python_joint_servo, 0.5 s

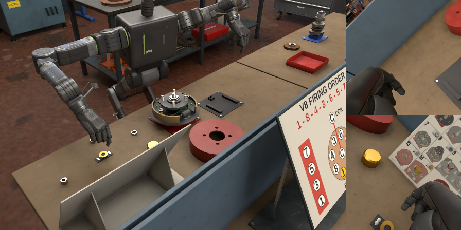R joints 107 82 -100 86 105 -56 -23, 504 -491 902, -1 0 -100, 92 38 -1, 28, tips 15 17 125, 15 77 126, 7 43 74, -10 41 66, -21 39 60. L joints 133 68 -98 128 84 -84 60, 421 258 1044, 0 0 -100, -100 -2 0, 31, tips 15 -15 125, 15 -78 125, 6 -43 74, -10 -40 66, -22 -39 60. Torso joints 213. Base. Camera 1394 -738 1639, -69 44 -58, 55 83 -3
right.servo_j([1.870, 1.426, -1.745, 1.494, 1.836, -0.977, -0.399])
right.gripper.move(0.028)
right.move_thumb(0.015, 0.017, 0.125)
right.move_index(0.015, 0.077, 0.126)
right.move_middle(0.007, 0.043, 0.074)
right.move_ring(-0.010, 0.041, 0.066)
right.move_little(-0.021, 0.039, 0.060)
left.servo_j([2.327, 1.195, -1.717, 2.228, 1.469, -1.462, 1.055])
left.gripper.move(0.031)
left.move_thumb(0.015, -0.015, 0.125)
left.move_index(0.015, -0.078, 0.125)
left.move_middle(0.006, -0.043, 0.074)
left.move_ring(-0.010, -0.040, 0.066)
left.move_little(-0.022, -0.039, 0.060)
torso.move(0.213)
base.move(0.000, 0.000, 0.000)

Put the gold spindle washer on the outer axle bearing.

right.servo_j([1.905, 1.421, -1.889, 1.472, 1.884, -0.874, -0.459])
right.gripper.move(0.029)
right.move_thumb(0.015, 0.016, 0.125)
right.move_middle(0.007, 0.043, 0.073)
left.servo_j([2.330, 1.195, -1.715, 2.227, 1.471, -1.465, 1.055])
left.gripper.move(0.030)
left.move_thumb(0.015, -0.015, 0.124)
left.move_ring(-0.010, -0.041, 0.066)
left.move_little(-0.021, -0.039, 0.060)
